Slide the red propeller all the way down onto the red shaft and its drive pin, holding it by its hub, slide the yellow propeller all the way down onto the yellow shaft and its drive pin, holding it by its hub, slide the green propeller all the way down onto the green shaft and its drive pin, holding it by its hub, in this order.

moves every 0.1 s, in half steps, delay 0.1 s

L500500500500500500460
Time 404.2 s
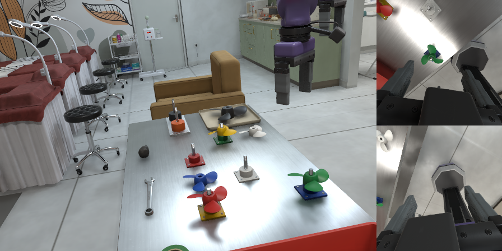C522 R614542520500600500572500569094e695488542 L555564431500600500572500569094e630473443

L494502497500500500460
L487508494502498502460e485504506
L469518489503494505485e467510515
L448530481507490507500e443518523
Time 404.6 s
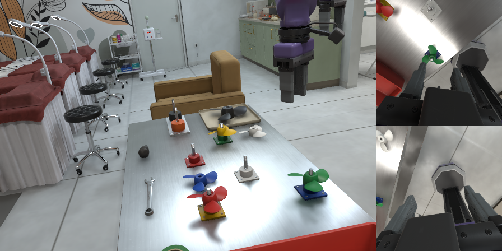C522 R614542520500600500572500569094e695488542 L553565430499600501572500570043e628474443

L424542473510486510500e421530525
L405554463514484515500e403536510
L392560457513482517500e397540486
L386564454515480519500e399540462
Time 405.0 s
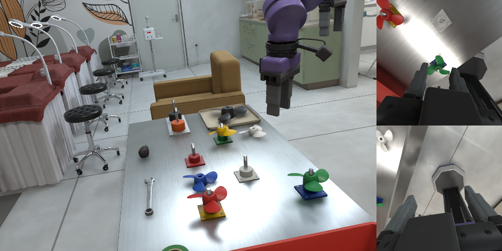C522 R614543520500600500572500569094e695488542 L540572425493600507566500575043e615479445

L384564454515478521500
L384564454515476521500
L384564454512478522500
L384564454512478522500
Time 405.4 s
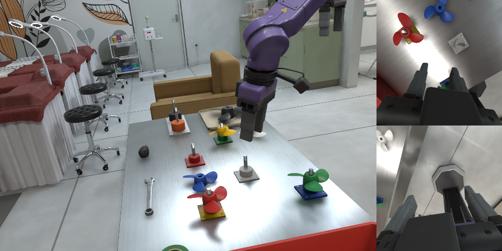C522 R614542520500600500572500569094e695488542 L522582418482597513557499582043e599486436

L386566454512478522500
L388568456512478522500
L399570460511478520500
L415572465509480520500
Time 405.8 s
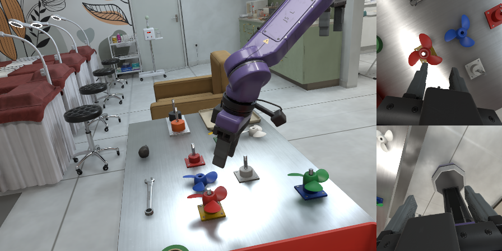C522 R614543520500600500572500569094e695488542 L504593411470594517547499588043e587497426

L439564475506484515500
L464552486504490513500
L483534493503494509500
hold
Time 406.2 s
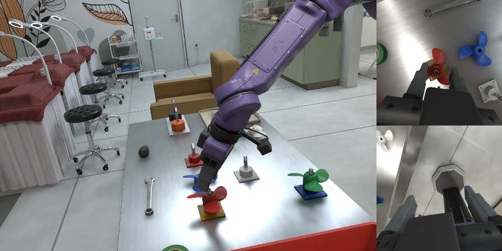C522 R613543520500600500572500569094e695488542 L496603408463591517541500591043e582504421

hold
hold
L500500502
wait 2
L500500502
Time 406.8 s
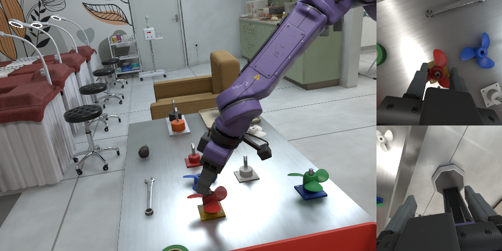C522 R614543520500600500572500569094e695488542 L496604408462591517540500592043e582505421

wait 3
L500502502
L498508500
L496518499500498500500
L496528499
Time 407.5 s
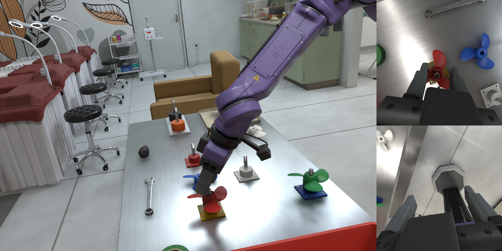C522 R614543520500600500572500569094e695488542 L496605408461591517540500592043e581505421

L496532499
L498532500
L498526502
L500520500
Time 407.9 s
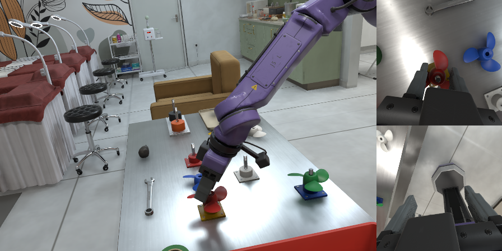C522 R614543520500600500572500569094e695488542 L495610408462591516539500592043e580508420

L500512500
hold
hold
L502500500500500500495
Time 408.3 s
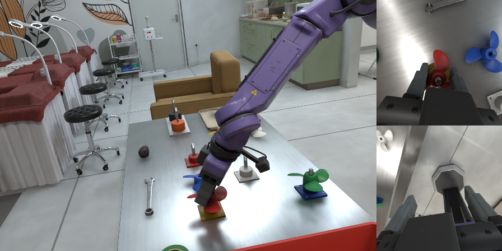C522 R614543520500600500572500569094e695488542 L495611408461591516539500592043e579509419

hold
L500500500500500500495
hold
L500500500500500500495
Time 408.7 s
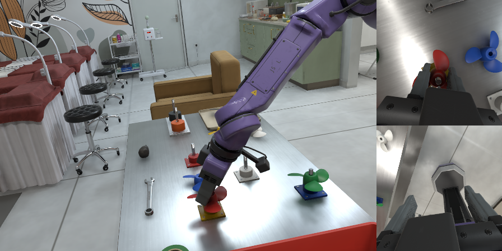C522 R614543520500600500572500569094e695488542 L495611408461591516539500592035e579509419

hold
L500500500500500500495
hold
L500500500500500500504
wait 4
L502500498
hold
hold
hold
L500496500
L500492500
L500484500
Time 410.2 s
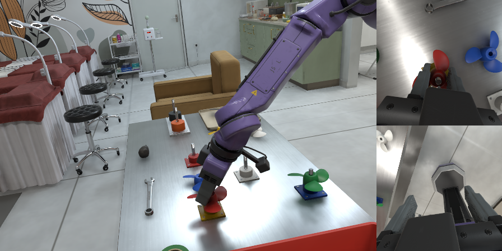C522 R613543520500600500572500569094e695488542 L495611408461591516539500592034e579509419

L500476500
L500468500
L502464498
L502462498
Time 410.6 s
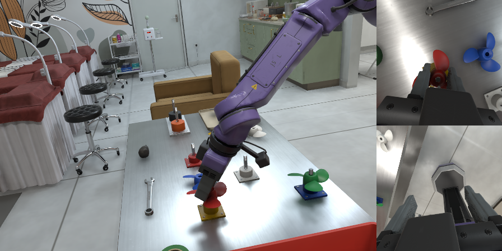C522 R614543520500600500572500569094e695488542 L495607408461591516539500592034e581507420

L502460498
L502462498500500500500
L502466498
L500472500
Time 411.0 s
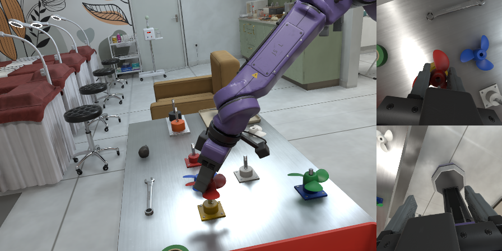C522 R614543520500600500572500569094e695488542 L495601407461591516539500592034e582504421

L500480502
hold
L500496500
hold
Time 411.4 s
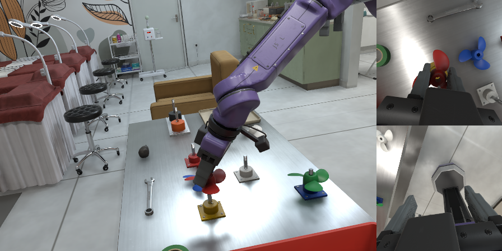C522 R614543520500600500572500569094e695488542 L495599408461591517539500592034e583503421

hold
L501498508500496500500
L499496518500488500500
L496492536500478500500
L493488554500466500500
L490486567500458500500
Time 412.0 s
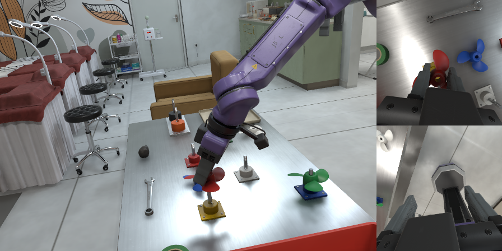C522 R614542520500600500572500569094e695488542 L495598411460591514532500595034e583502427

L489488575500454500500e508504609
L491490578500454500500e509514615
L489492577500452500500e513522616
L491494578500452500500
